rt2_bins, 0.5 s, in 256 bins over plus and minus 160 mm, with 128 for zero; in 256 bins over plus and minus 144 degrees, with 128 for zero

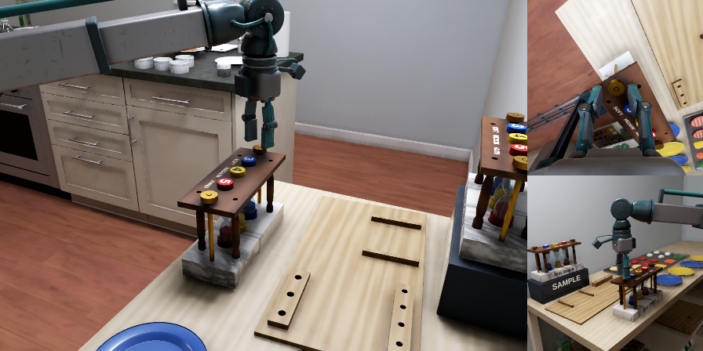R 592 516 184, 0 0 -100, 90 -44 0, 40. Base. Camera 936 -220 488, -37 82 -43, 91 42 1

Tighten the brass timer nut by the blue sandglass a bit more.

0 130 128 118 128 128 128 148 128 128 128
